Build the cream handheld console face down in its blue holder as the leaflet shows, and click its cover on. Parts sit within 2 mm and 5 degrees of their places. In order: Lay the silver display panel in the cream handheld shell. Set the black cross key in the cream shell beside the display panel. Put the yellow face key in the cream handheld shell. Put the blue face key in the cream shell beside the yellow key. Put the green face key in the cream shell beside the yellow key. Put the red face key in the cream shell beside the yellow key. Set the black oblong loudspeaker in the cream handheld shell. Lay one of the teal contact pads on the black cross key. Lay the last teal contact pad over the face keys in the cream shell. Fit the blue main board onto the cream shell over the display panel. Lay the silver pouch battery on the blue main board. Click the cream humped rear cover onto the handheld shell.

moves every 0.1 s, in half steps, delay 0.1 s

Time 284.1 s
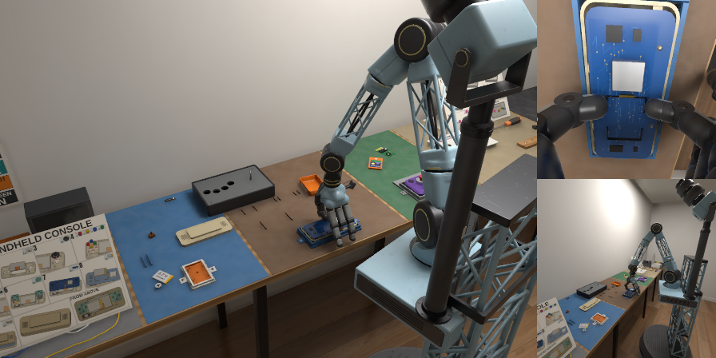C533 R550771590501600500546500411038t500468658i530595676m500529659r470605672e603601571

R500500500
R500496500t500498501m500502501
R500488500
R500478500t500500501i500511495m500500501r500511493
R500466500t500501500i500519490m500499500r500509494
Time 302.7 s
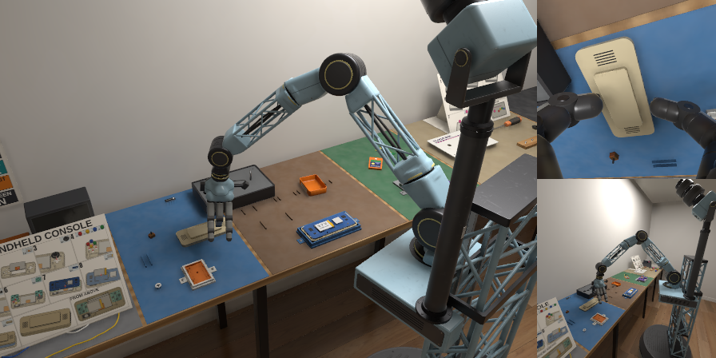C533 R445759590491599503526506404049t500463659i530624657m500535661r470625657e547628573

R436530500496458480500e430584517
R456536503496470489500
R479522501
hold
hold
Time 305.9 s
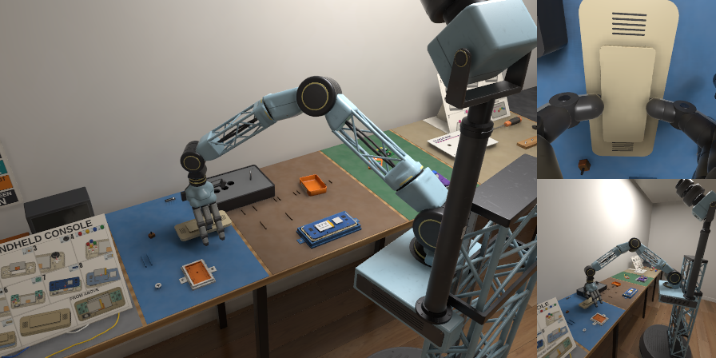C533 R436766590500600501546501411043t500464658i530600674m500531660r470600674e536641576

R521474501502516505500r500496502
R543452503503534512500i500498501
R558444504505546522500e580412490
R564450504507550528500i500497501e592412489
R570464502503554530500
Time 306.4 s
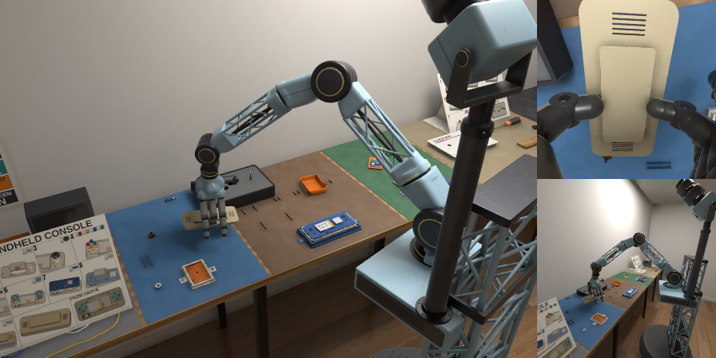C533 R444758591489599505522507403043t500464658i530596676m500531660r470595677e545629573

R578472500500562531500
R584482500496568531500
R587492504490572526500
R586498506483574521500
R583498507481576513500
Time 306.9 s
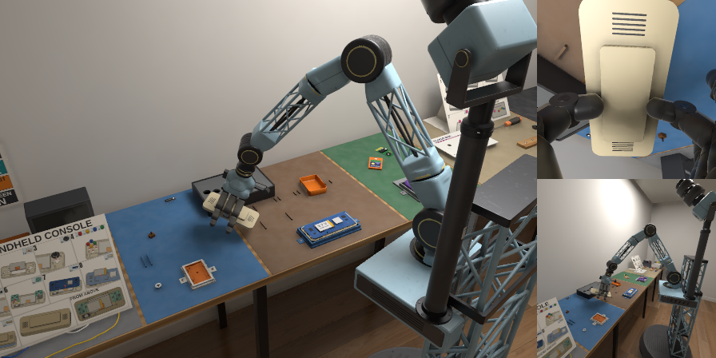C533 R467753592469594515455500411043t500464658i530594676m500531660r470595677e566606557

R582498504477576507500
R580498505475576506500
R581500506477576507500
R580500505478576505500
R580500505478576505500
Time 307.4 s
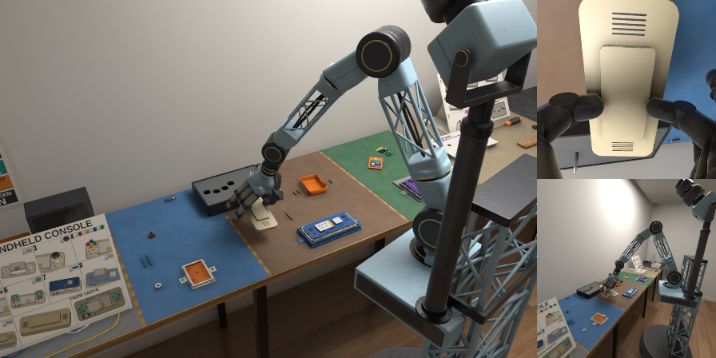C533 R486753594472595516412482456043t500464658i530594676m500531660r470595677e573601550

R579500507480578506500
R581498506482578505500
R583498502482578505500
R586498506481578502500
R590498508479576497500
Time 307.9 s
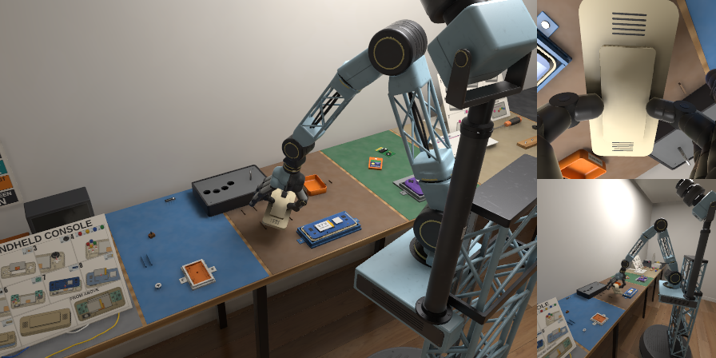C533 R508753595478596516408475528043t500464658i530594676m500531660r470595677e579596543

R590502508478574491500
R591510508476572482500
R584522509475566479500
R563544508481552484500
R540552504491536491500
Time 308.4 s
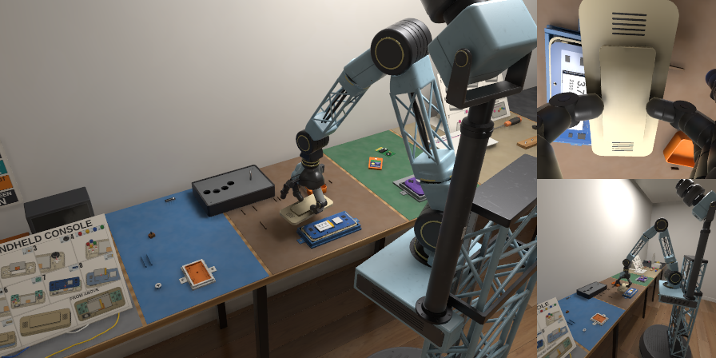C533 R532757597497600503446496584043t500464658i530594676m500531660r470595677e579596543

R519532502498518495500
R505508498
hold
hold
R528502483
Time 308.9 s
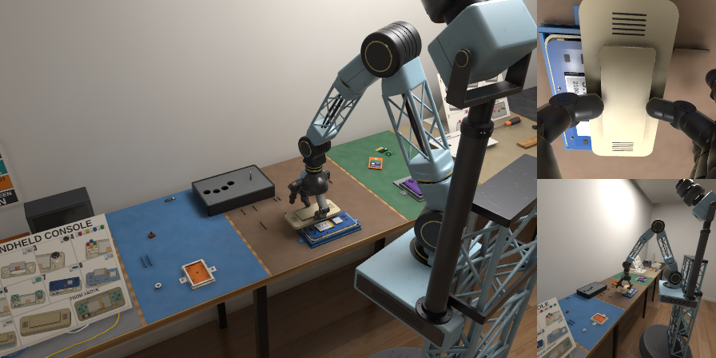C533 R534762597500600502453498588043t500464658i530594676m500531660r470595677e576598545

R559502466501500503500
R574506458
R565510462
R538520476
R516524490
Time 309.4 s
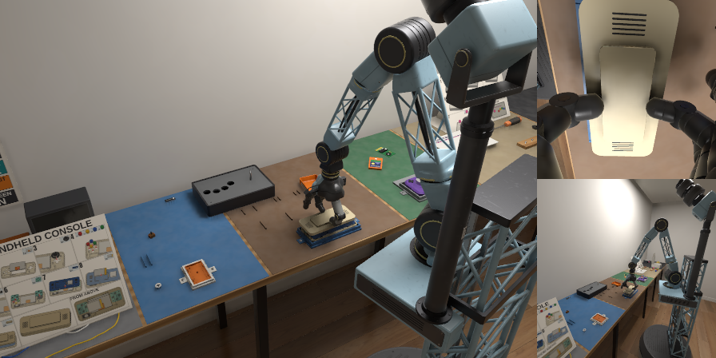C533 R548764589498600503453497588043t500464658i530594676m500531660r470595677e583595542

R503518499
hold
hold
hold
hold
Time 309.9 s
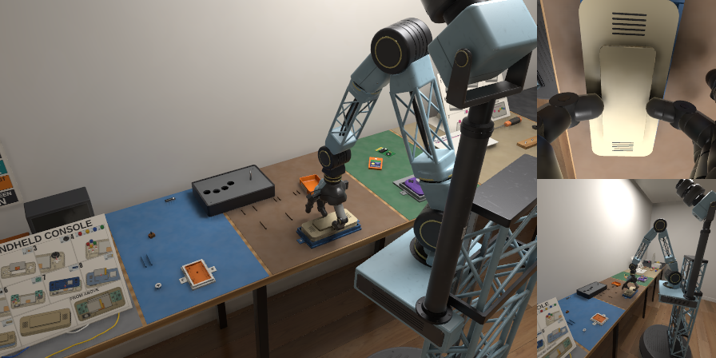C533 R549767589498600502453497588043t500464658i530594676m500531660r470595677e582596544

R500502500
R500504500
R500508500
R500508500
R500508500
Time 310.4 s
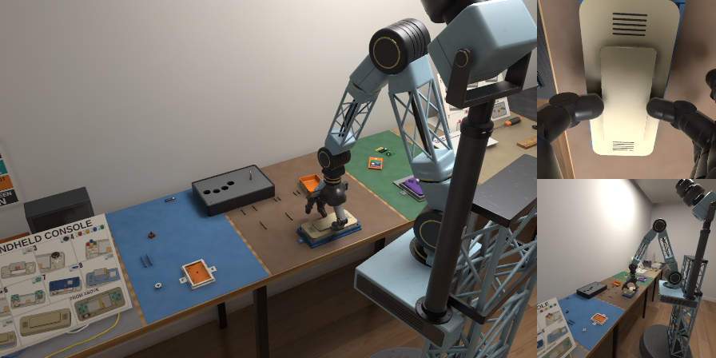C533 R549768589498600503453497588043t500465657i530594676m500531660r470595677e581596544

Rm500494498
hold
R501504498
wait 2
R500508500
R499514502
R499520502
R500524500
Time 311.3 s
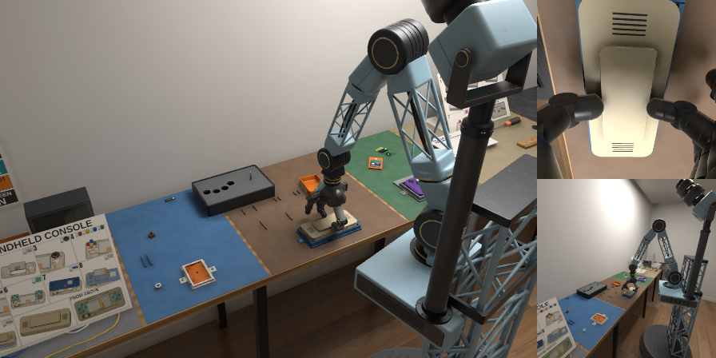C533 R549769589498600503453497588044t500464657i530594676m500531659r470595677e580597546

R500528500
R500530500
R499530497t500503501i500503498m500495502r500503498
R499532497i500506497r500505497
Ri500507497r500507497
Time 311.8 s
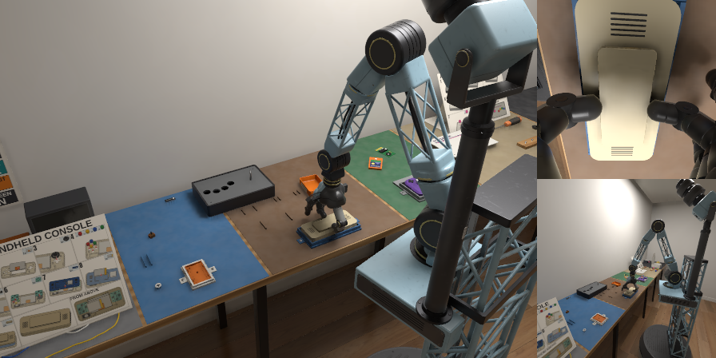C533 R549770589498600503453497588045t500463655i530595676m500531655r470595676e579597547

hold
hold
R500516500t500504503i500498501m500492501r500498501
R500506500i500496502
R500500500
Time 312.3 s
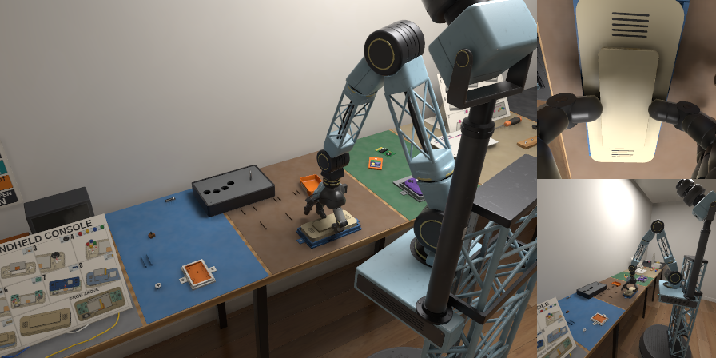C533 R549771589499600501453498588046t500463654i530602673m500532657r470602673e578598548

R500496500i500495502r500496502
R500492500t500503501i500498501m500494500r500497501
R500490500i500502499r500500499
R500490500i500505498r500503498
R500492500
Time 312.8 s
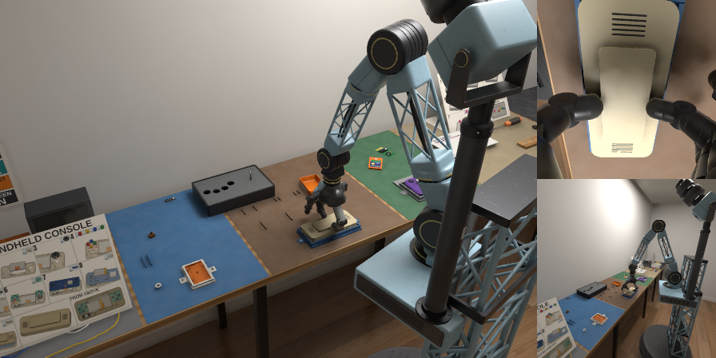C533 R549769589498600502453497588043t500464658i530597675m500530660r470597675e580597546

R500494500t500504498i500499500m500495498r500500501
R500496500i500497501r500497502
hold
Ri500497501r500496501
hold
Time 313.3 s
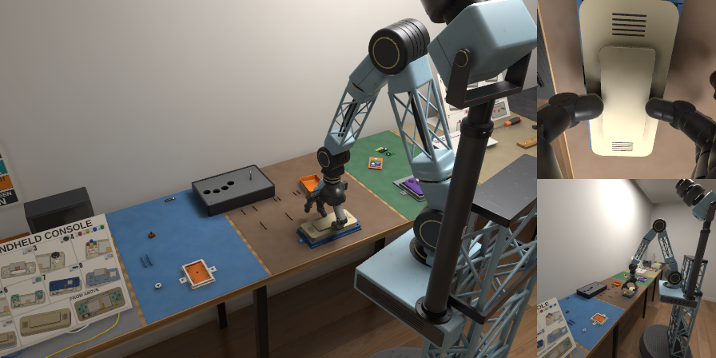C533 R549767589498600502453497588043t500464658i530596675m500530660r470595676e581596545

hold
R500500500
R500502500i500499501r500499501
R500504500
hold
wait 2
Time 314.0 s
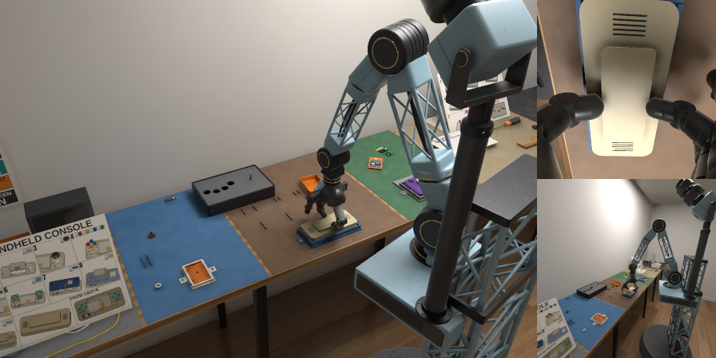C533 R549768589498600502453497588043t500464657i530595676m500530660r470594676e580596545

R500500500t500502499m500497499
Rt500500501m500499500
Rm500501500
Rt500499502
Rt500498503m500502500
Rt500498503m500503500
Rt500498503m500505500
R500500500t500500501
Rt500501498m500506500
Rm500506501
hold
Rm500506501
Rm500507502
hold
Rm500507502
Rm500508502
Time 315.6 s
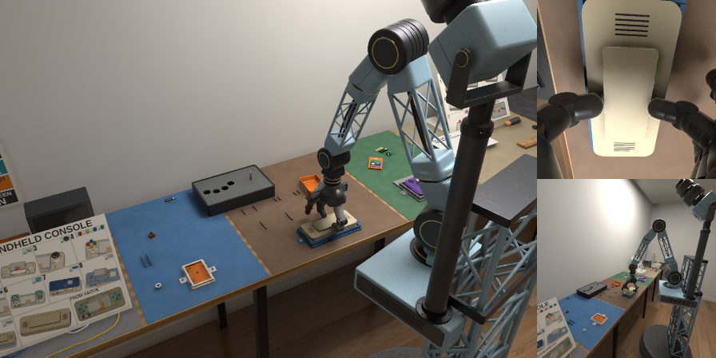C533 R549768589498600502453497588046t500463659i530595676m500533660r470594676e580596545

hold
hold
Rm500509502
hold
hold
Rm500510502
Rm500510503
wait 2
Rm500510503
hold
